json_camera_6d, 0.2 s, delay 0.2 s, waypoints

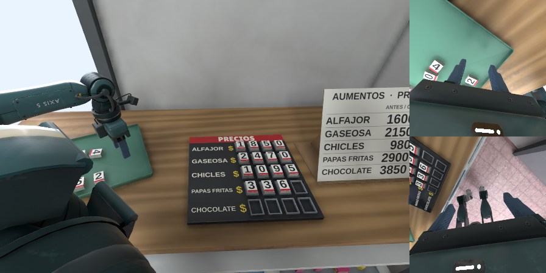R 335 107 238, 0 76 64, 76 42 -49, 110. L -259 38 618, 1 76 65, 67 48 -57, 52. Base. Head 40 40. Camera 508, 0 -77 -64
{"right": {"position": [0.335, 0.107, 0.238], "rotation": [0.645, -0.492, 0.585, 0.764, 0.417, -0.492], "gripper": 0.110}, "left": {"position": [-0.259, 0.038, 0.618], "rotation": [0.743, -0.440, 0.505, 0.669, 0.481, -0.566], "gripper": 0.052}, "base": [0.000, 0.000, 0.000], "head": [0.699, 0.700]}

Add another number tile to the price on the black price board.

{"right": {"position": [0.335, 0.107, 0.238], "rotation": [0.645, -0.492, 0.585, 0.764, 0.416, -0.493], "gripper": 0.110}, "left": {"position": [-0.373, 0.030, 0.641], "rotation": [0.867, -0.326, 0.378, 0.499, 0.563, -0.659], "gripper": 0.052}, "base": [0.000, 0.000, 0.001], "head": [0.699, 0.700]}
